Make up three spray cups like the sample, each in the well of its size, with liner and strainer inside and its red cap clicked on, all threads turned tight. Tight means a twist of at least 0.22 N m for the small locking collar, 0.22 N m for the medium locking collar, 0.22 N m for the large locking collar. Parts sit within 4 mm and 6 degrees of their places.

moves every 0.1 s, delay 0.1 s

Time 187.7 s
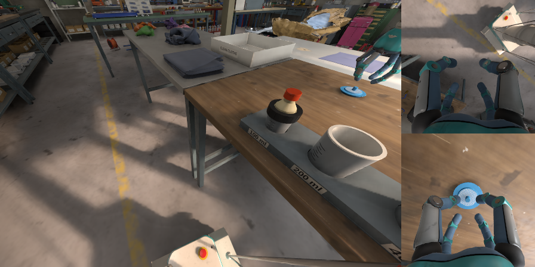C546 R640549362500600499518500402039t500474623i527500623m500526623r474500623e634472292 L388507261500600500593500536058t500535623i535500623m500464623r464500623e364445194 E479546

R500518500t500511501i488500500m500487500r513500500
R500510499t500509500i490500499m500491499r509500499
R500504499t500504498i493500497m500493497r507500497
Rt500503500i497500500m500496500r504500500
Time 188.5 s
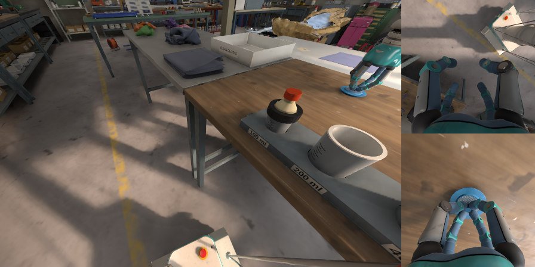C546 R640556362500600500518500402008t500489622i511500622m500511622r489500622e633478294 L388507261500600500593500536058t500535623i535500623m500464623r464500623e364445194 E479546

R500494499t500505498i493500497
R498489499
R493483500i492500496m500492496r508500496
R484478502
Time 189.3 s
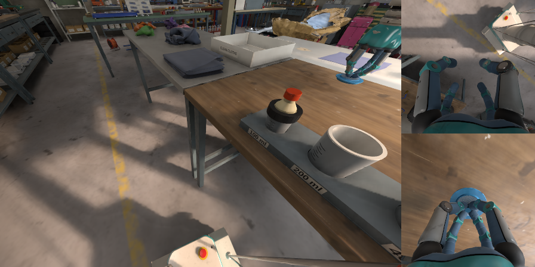C546 R626543363500600500518500402008t500489622i511500622m500510622r490500622e634471293 L388507261500600500593500536058t500535623i535500623m500464623r464500623e364445194 E479546

R444478506e490495512
R443480507r510500495e486497516
R443481507t500507496m500490495e483503518
R444481506i490500495e480504521
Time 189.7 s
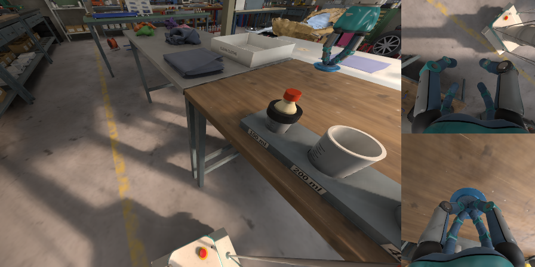C546 R602535367500600500518500402007t500489622i511500622m500510622r490500622e629470299 L388507261500600500593500536058t500535623i535500623m500464623r464500623e364445194 E479546

R450483505r510500494
R459485505m500489494r511500494
R469489503i490500494
R479492502
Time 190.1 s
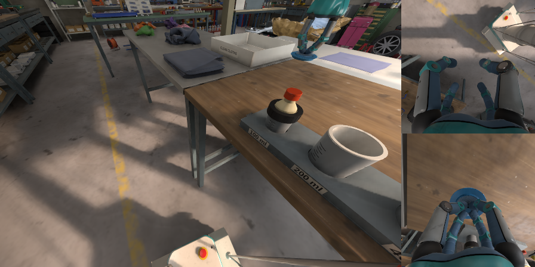C546 R582528369500600500518500402007t500490622i511500622m500510622r490500622e621470307 L388507261500600500593500536058t500535623i535500623m500464623r464500623e364445194 E479546

R490496500
R498498500
R501499499
hold
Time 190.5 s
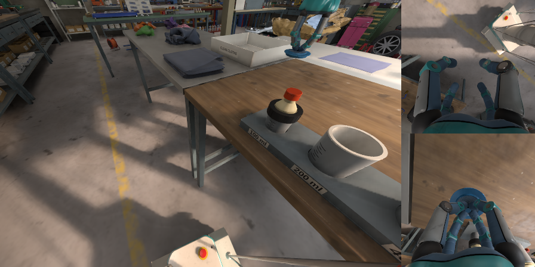C546 R578527370500600500518500402007t500490622i510500622m500510622r490500622e618471309 L388507261500600500593500536058t500535623i535500623m500464623r464500623e364445194 E479546

hold
B494500499
B484500496
B474500491
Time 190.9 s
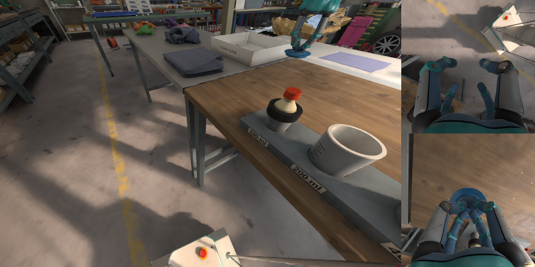C546 R578527369500600500518500402007t500490622i510500622m500510622r490500622e618471309 L388507261500600500593500536058t500535623i535500623m500464623r464500623e364445194 E479546

B464500487
B454501482
R500498498501500500500 B446501479
R501498498 B439500478
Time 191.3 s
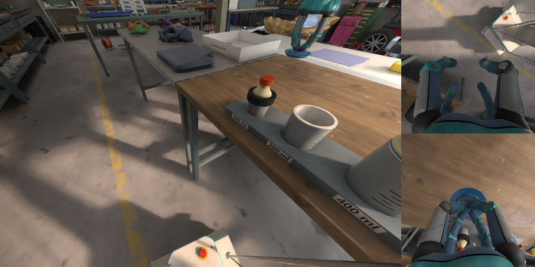C546 R578527369500600500518500402007t500490622i510500622m500510622r490500622e617471312 L388507261500600500593500536058t500535623i535500623m500464623r464500623e363445194 E479546

L501498498 B436499478
B433500473
R501499500 B432500470
B434500470
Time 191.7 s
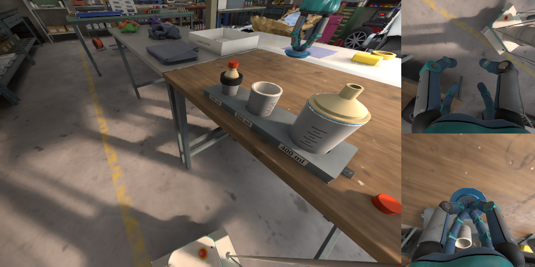C546 R578527369500600501518500402007t500490622i510500622m500510622r490500622e617471313 L388507261500600500593500536058t500535623i535500623m500464623r464500623e363445196 E479546

R500498499 B439499470
B444500469
B452500469
B460500471
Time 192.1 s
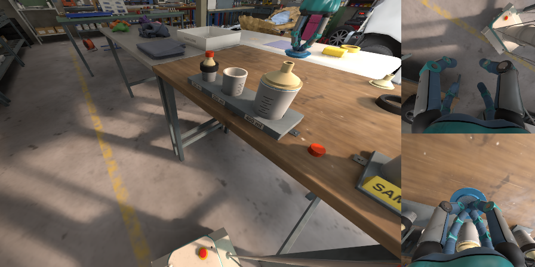C546 R578527370500600501518501402007t500490622i510500622m500510622r490500622e617471312 L388507261500600500593500536058t500535623i535500623m500464623r464500623e363445196 E479546

B470499475
B481499478
hold
R499500501
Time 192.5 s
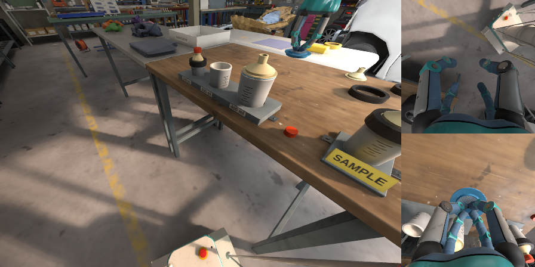C546 R578527370500600501518501402007t500490622i510500622m500510622r490500622e618471310 L388507261500600500593500536058t500535623i535500623m500464623r464500623e364445194 E479546

L499500501
hold
hold
hold
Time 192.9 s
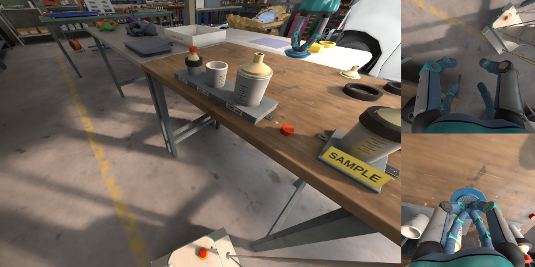C546 R578527369500600501518501402007t500490622i510500622m500510622r490500622e619471309 L388507261500600500593500536058t500535623i535500623m500464623r464500623e364445194 E479546

R500499501 L500499501
hold
hold
Rt500507496i490501495r510501494
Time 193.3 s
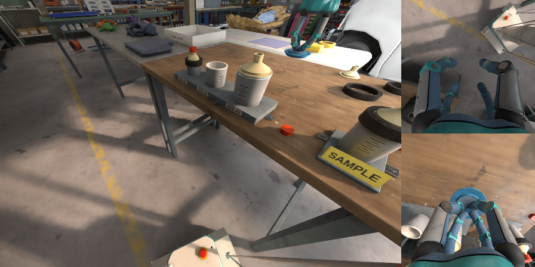C546 R578527370500600501518500402007t500490622i510500622m500510622r490500622e619471309 L388507261500600500593500536058t500535623i535500623m500464623r464500623e364445193 E479546

R498498499 B500500500
R491497500
R481495499
R468493498
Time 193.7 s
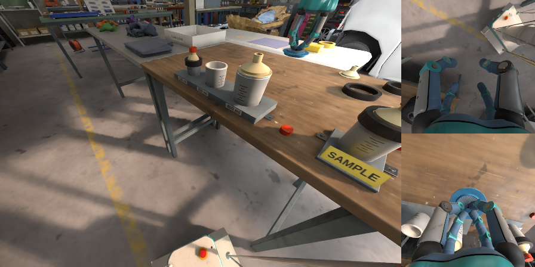C546 R576526370500600501518501402007t500490622i511500622m500510622r490500622e618471309 L388507261500600500593500536058t500535623i535500623m500464623r464500623e364445194 E479546

R456491499
R446489499
R438488498
R435488498
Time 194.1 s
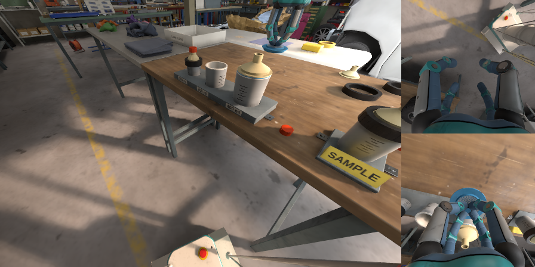C546 R556523369500600501518501402007t500490622i511500622m500510622r490500622e608472316 L388507261500600500593500536058t500535623i535500623m500464623r464500623e364445194 E479546

R435490498
R434496498499500501500
R438504498
R451514499
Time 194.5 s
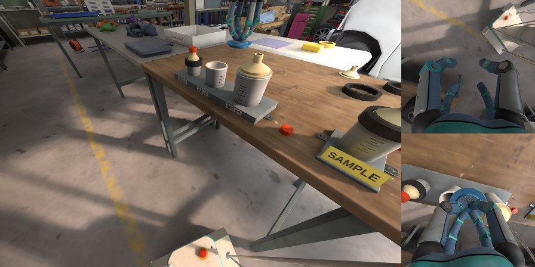C546 R527521369500600500518500402007t500490622i510500622m500510622r490500622e587473324 L388507261500600500593500536058t500535623i535500623m500464623r464500623e364445194 E479546

R467522499
R484523499i490501495r510501495
R495519499
R500511499
